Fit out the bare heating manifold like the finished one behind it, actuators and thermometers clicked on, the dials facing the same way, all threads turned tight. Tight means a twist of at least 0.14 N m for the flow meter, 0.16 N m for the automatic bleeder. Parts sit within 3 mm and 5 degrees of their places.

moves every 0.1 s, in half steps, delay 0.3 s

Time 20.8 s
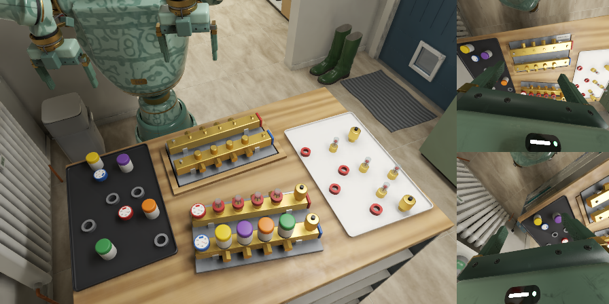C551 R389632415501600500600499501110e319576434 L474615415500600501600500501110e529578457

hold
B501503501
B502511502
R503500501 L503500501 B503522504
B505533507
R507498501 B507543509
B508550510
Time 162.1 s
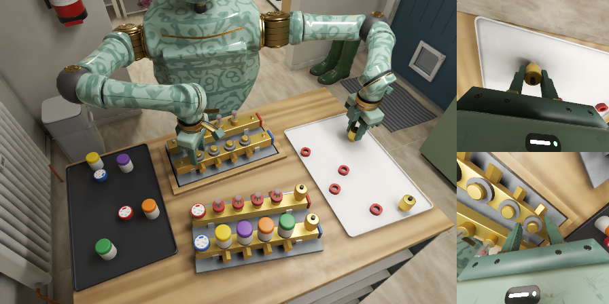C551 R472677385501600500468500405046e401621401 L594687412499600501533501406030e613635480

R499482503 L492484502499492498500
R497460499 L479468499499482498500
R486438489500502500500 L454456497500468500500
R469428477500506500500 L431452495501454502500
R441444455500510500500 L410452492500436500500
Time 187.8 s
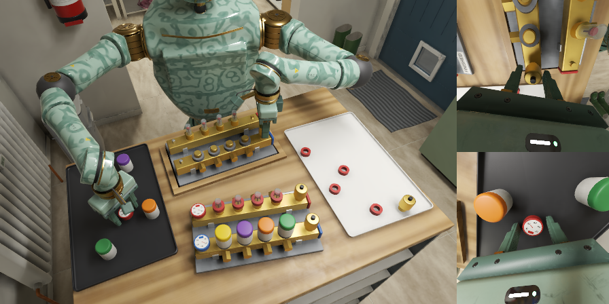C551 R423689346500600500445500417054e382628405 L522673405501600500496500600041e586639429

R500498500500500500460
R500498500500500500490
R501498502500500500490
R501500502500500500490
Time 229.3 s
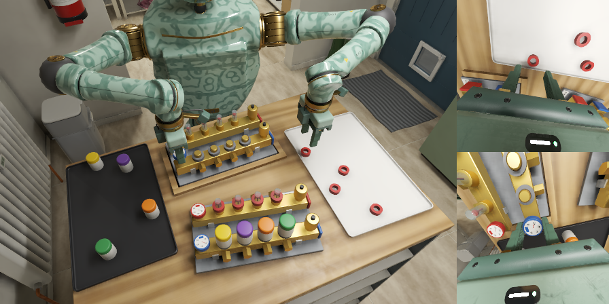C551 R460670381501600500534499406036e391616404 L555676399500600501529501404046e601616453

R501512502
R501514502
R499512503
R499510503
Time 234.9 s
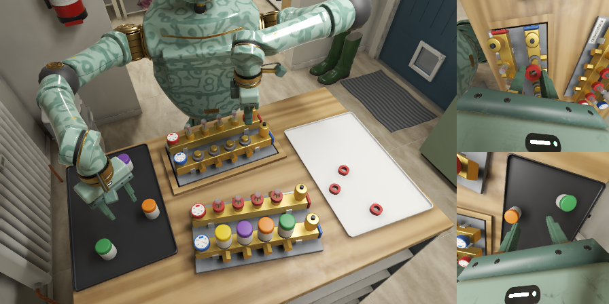C551 R429666338509599494434501425054e389620404 L510656402501600501503501400030e573596434

R476518463489516496500 L383502511499512503500e397494478
R487512477493508499500 L396508509499510503500
R493508490 L418520505499508503500
R498504496498502501500 L444528504499506503500
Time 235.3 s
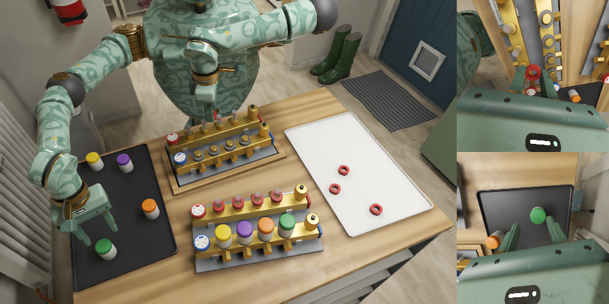C551 R418672322514597480414501449054e391626402 L481655404501600501491501400030e551593425

L472528502
L491522500
L500514500
L501508502
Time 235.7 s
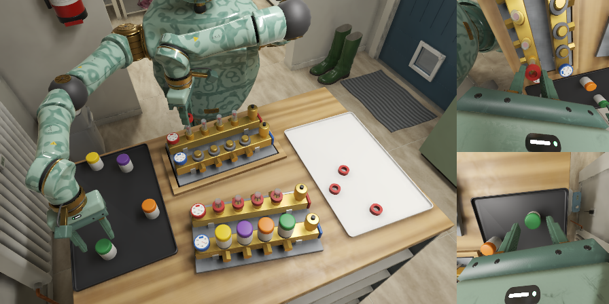C551 R416674319513597478413501452054e392628402 L466659405501600501486501401030e535595422

hold
hold
L500498500
hold
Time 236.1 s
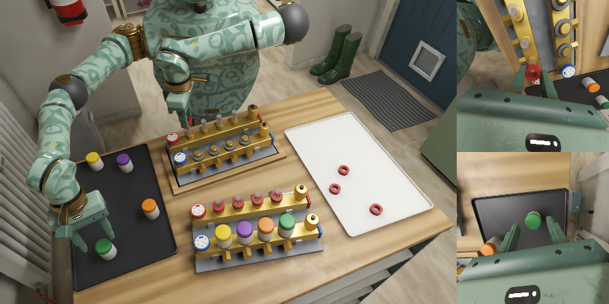C551 R416674319513597477413500451054e392628402 L465662405500600500486500401030e534597421

hold
L501504502
L502510504499500498500
L499514503
L499516503
L501520502
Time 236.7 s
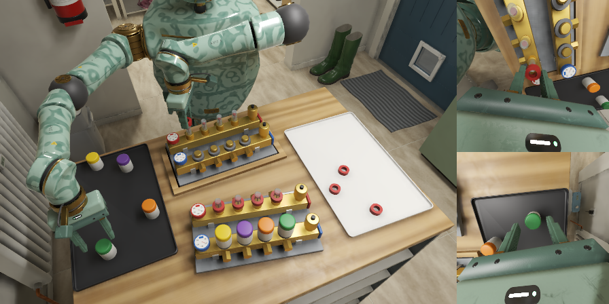C551 R416674319513597477413500451054e392628402 L465663405500600500486500401030e534597421

L503522501
L500524500
L500522500
L501522502
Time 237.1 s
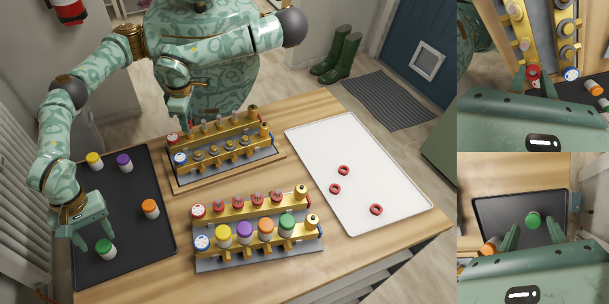C551 R416674319513597477413500451054e392628402 L465667405501600500486500401030e534598420

L501520502
L500514500
L500508500
L500504500
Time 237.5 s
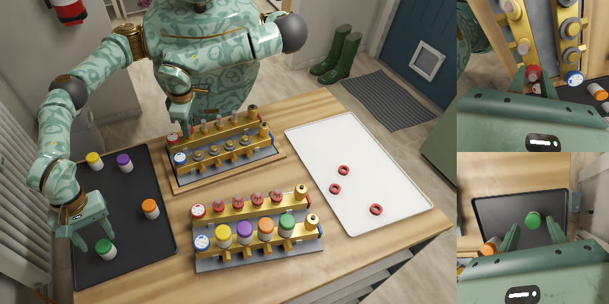C551 R416674319513597477413500451054e392628402 L465672405501600500486500401030e534601418

hold
hold
R503522501499510498500 L501500502500500500511
R503546501499518498500
R501552502500514500500
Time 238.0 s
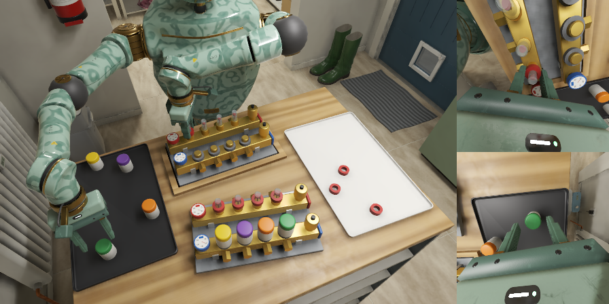C551 R416674319513597477413500451054e392628402 L465673405501600500486500401030e533602418

R503542501500506500500
R501528502
R501518502
hold
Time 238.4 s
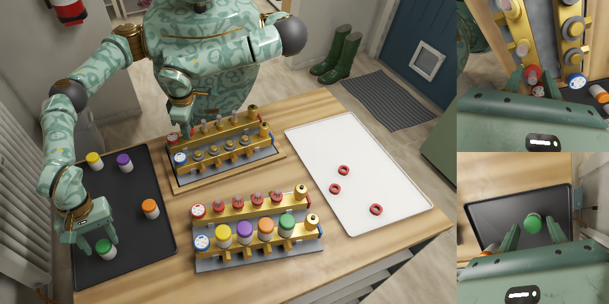C551 R417681319512596476409501459054e390632402 L465674405501600500486500401041e534602418

R500500500
R500498500500500500460
R501498502500500500460
R501498502500500500460
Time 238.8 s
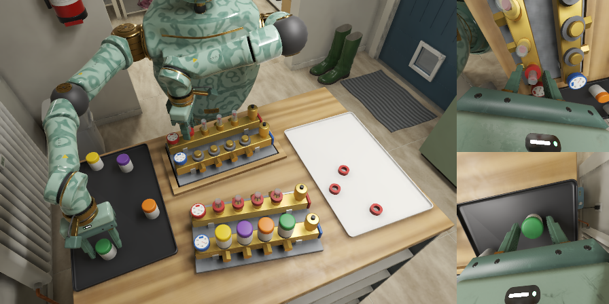C551 R417686319511596476408501460054e390634402 L465673405501600500486500401041e534602418

R499498503500500500490
R498498501500500500490
R500498500500500500490
hold
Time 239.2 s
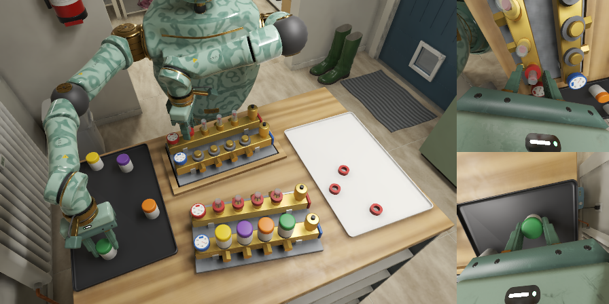C551 R417686319511596476408501460037e390634402 L465673405501600500486500401041e534602418

R501498502
hold
hold
R505482506500498500500 L501480502
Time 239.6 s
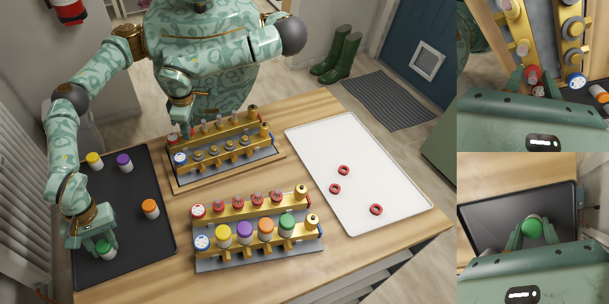C551 R417686319511596476408501460037e390634402 L465673405501600500486500401041e534602418

R513462514500496500500 L501460502
R532446529500494500500 L504434500
R550442545500492500500 L517420499500498500500
R569444562500488500500 L550424489500494500500
R584452575500486500500 L583440483500492500500e573468528
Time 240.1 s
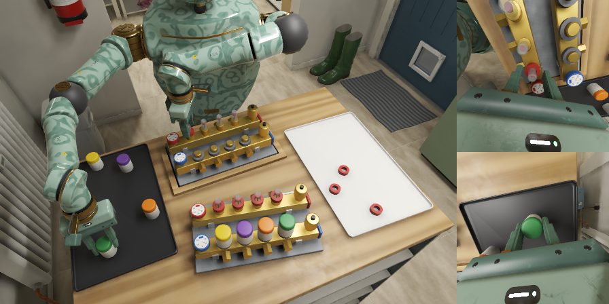C551 R418682320512596476409501458037e389632402 L465670405501600500486500401041e534600419

R594460582500484500500 L605468479500492500500
R596468585502482499500 L615492477500492500500
R596472585502482499500 L619510475501490497500
R596476585502480499500 L616520474501490497500
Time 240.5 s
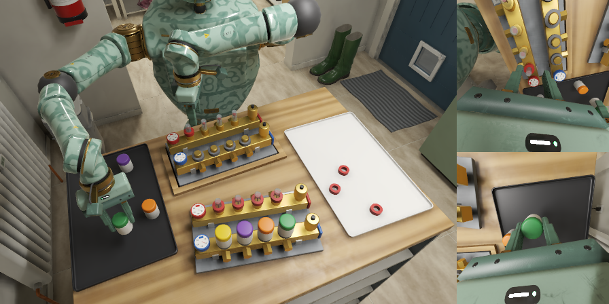C551 R432671332513596477413500451037e385626405 L475655403500600500489500401041e543593424

R596478585502480499500 L617524476500490500500
R597482587502480499500 L617524476500488500506
R598484586502480499500 L617524476499488498500
R597484587500480500500 L615524477501488497500
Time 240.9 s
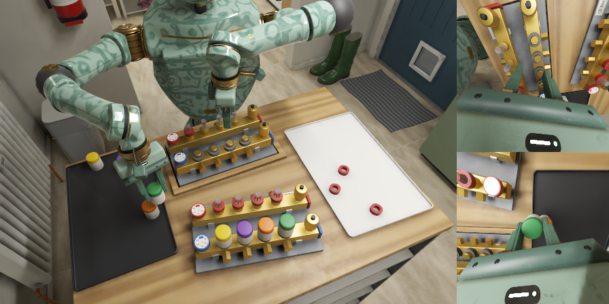C551 R451665349516596479420500441037e386622405 L499655398500600500496500400041e564596428

R597484587499480498500 L615524477501488497500
R596486585501480497500 L616524474499490498500e558530539
R596488585502482499500 L614524475500490500500
R596490585500484500500 L614524475500490500500
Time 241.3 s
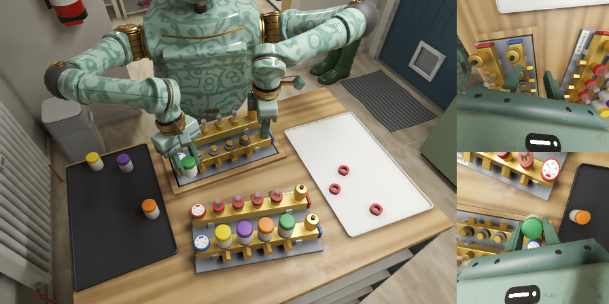C551 R471662367518597481429500430037e395618403 L523661393500600501504501400047e581603435

R591492581500486500500 L615524477499490498500
R582496574502488499500 L613524477499490498500
R563504559501492497500 L606524476499490498500
R546512542499494498500 L598524478499492498500
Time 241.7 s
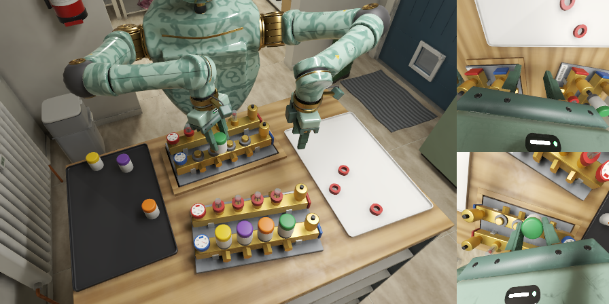C551 R492660385520597484439500421037e409616401 L547666388499600501512501401047e593611443

R525518524 L580522482
R509520509 L560518487499498498500
R499514503 L537514489499498498500
L520512495
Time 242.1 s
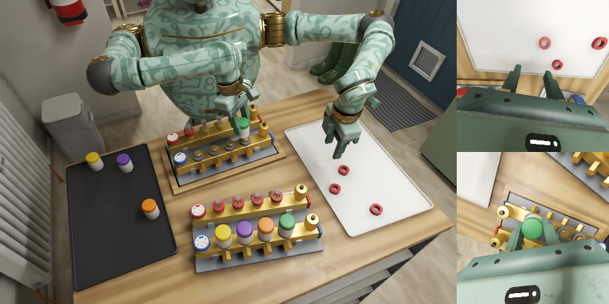C551 R506661398522596485444500417037e422615401 L570672383499600501518501402047e599618448

R498500501 L510508498
hold
L500500500
hold
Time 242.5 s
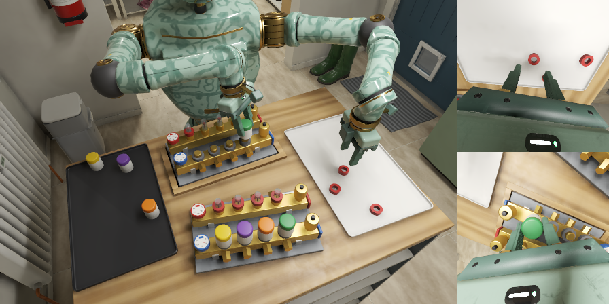C551 R507664399522596485444500417037e424617401 L579675381500600501519501402047e601621449

hold
R498504501
R498512501
R498514501
R498514501
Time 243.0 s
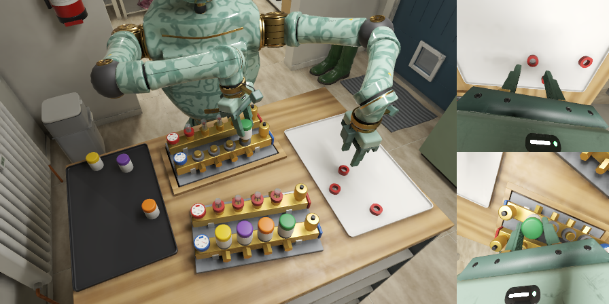C551 R507664399522596485444500417037e423617401 L580676381500600501520501402047e601621449

R498514501
R498516501
R500518500
R500516500
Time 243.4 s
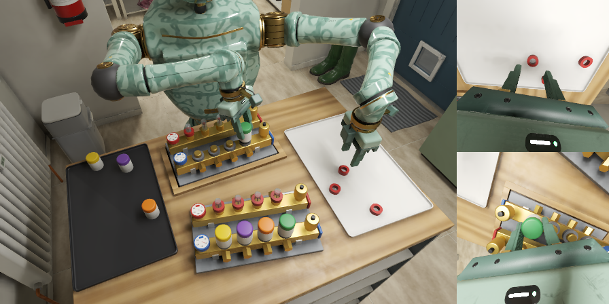C551 R507667399522596485444500417037e423619400 L580676381500600501520501402047e601621449

R500516500
R500518500
hold
hold
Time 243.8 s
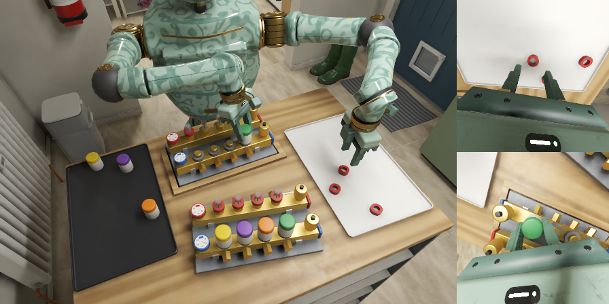C551 R507669399522596485444500417037e423620400 L580676381500600501520501402047e601621449

R500522500
R500524500
R500526500504500503500
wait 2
R499514498
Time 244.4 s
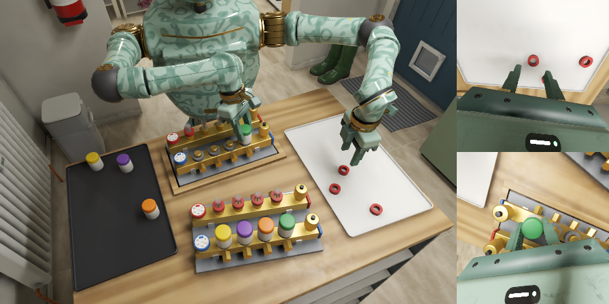C551 R507670399523596485444500417037e423621400 L580676381500600501520501402047e601621449

R499506498
R499502498
R499498498
R499496498
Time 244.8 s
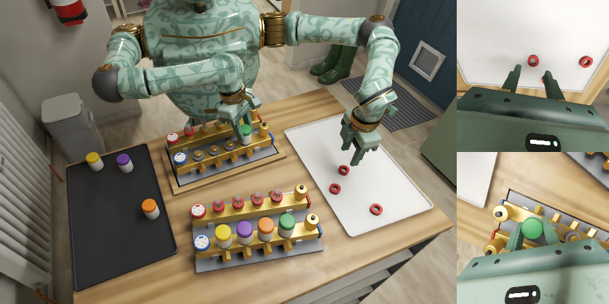C551 R507670399523596485444500417037e423621400 L580676381500600501520501402047e601621449

hold
hold
R500498500 L498518501
R498500501500500500512 L498540501
L498558501e503520496
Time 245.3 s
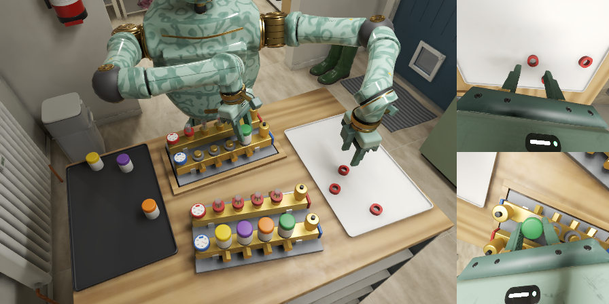C551 R507670399522597486444500417037e423620400 L580676381500600501520501402047e601621449

L497562499e501518497
R501498502 L498552501
L498536501
L498524501
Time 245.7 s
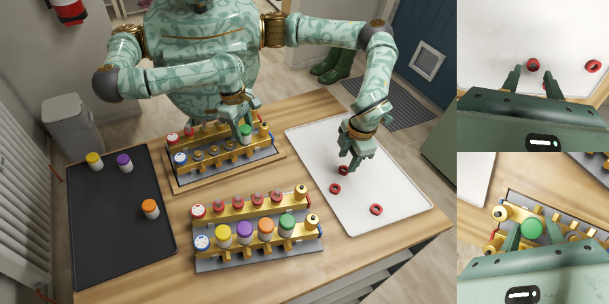C551 R507670399522597486444500417049e423620400 L580685381500600501520501402047e601624449

L500512500
L500504500
hold
hold
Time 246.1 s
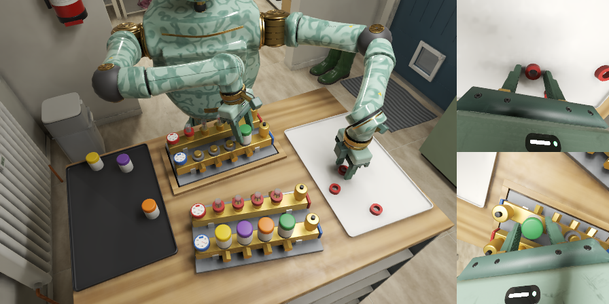C551 R507670399522597486444500417049e423620400 L580692381500600501520501402047e601627448

L499498503501498502460
L499498503501498502460
L501498502500500500461
L500500500
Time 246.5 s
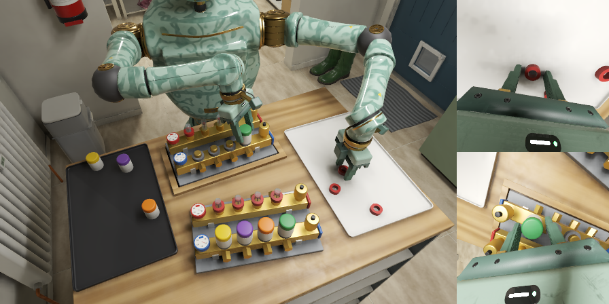C551 R507670399522597486444500417049e423620400 L580693381500600501520501402047e601628448

hold
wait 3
R498482501 L496482502
R498460501 L493460503500502500500
R497432499 L479436508498504501500
